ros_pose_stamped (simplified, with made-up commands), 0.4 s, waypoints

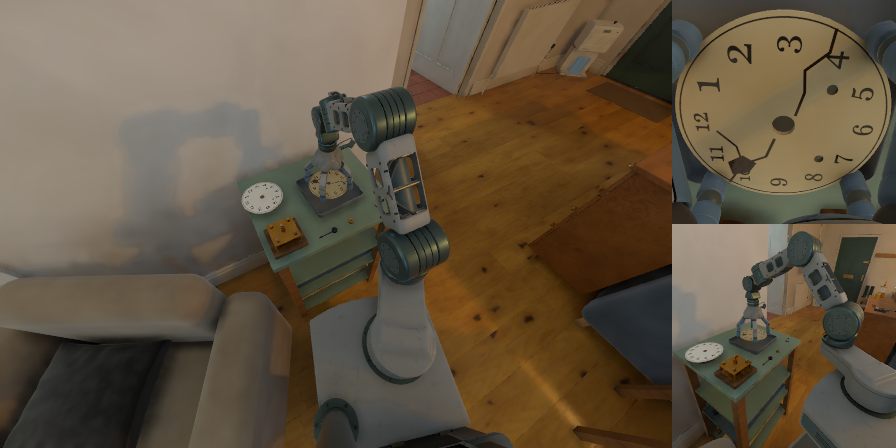R 635 68 60, -1 0 -100, -92 40 1, 145, tips 0 -82 158, 81 0 158, 0 82 158, -82 0 158. Base. Camera 11 151 712, 55 -10 -83, -17 -98 0
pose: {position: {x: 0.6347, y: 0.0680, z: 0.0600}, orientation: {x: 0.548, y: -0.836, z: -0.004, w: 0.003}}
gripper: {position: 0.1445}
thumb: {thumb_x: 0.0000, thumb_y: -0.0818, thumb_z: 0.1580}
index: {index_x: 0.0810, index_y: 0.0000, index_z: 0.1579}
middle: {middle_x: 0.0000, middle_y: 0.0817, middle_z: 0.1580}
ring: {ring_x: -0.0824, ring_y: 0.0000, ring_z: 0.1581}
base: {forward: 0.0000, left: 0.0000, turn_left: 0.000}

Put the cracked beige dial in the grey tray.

pose: {position: {x: 0.6365, y: 0.0665, z: 0.0194}, orientation: {x: 0.548, y: -0.837, z: 0.000, w: -0.001}}
gripper: {position: 0.1296}
thumb: {thumb_x: 0.0000, thumb_y: -0.0778, thumb_z: 0.1590}
index: {index_x: 0.0745, index_y: 0.0000, index_z: 0.1594}
middle: {middle_x: 0.0000, middle_y: 0.0752, middle_z: 0.1594}
ring: {ring_x: -0.0759, ring_y: 0.0000, ring_z: 0.1596}
